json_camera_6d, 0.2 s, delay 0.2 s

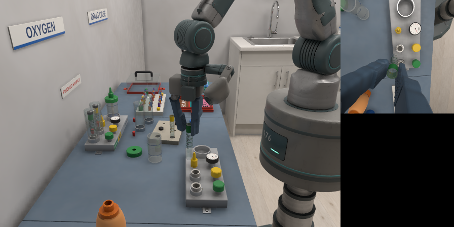R 61 44 760, 2 91 41, 92 15 -37, 18. Base. Camera 549, -2 -92 -40
{"arm": {"position": [0.061, 0.044, 0.760], "rotation": [0.397, -0.380, 0.836, 0.918, 0.146, -0.369], "gripper": 0.018}, "base": [0.000, 0.000, 0.000]}

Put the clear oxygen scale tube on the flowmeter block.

{"arm": {"position": [0.079, 0.102, 0.727], "rotation": [0.359, -0.380, 0.852, 0.933, 0.127, -0.336], "gripper": 0.015}, "base": [0.000, 0.000, 0.000]}
